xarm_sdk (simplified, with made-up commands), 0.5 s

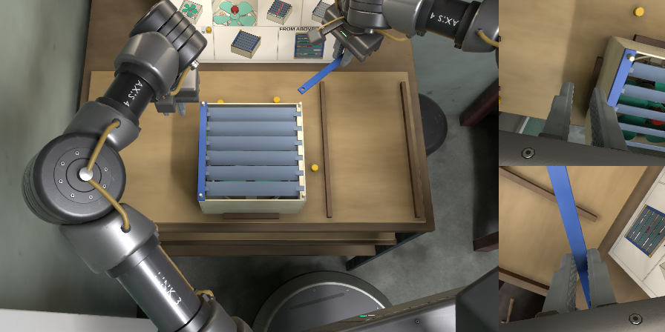R 625 -66 176, 1 0 -100, 90 44 1, 13. L 584 290 197, 0 0 -100, -25 -97 0, 19. Base. Camera 168 260 1045, 30 -9 -95, -25 -97 1
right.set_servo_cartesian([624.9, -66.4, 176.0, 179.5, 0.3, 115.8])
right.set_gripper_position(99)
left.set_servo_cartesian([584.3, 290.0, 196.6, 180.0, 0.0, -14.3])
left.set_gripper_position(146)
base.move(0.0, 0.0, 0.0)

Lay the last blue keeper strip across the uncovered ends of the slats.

right.set_servo_cartesian([515.9, -6.0, 191.2, 179.9, -0.1, 150.2])
right.set_gripper_position(0)
left.set_servo_cartesian([584.2, 289.7, 196.8, 180.0, -0.1, -14.3])
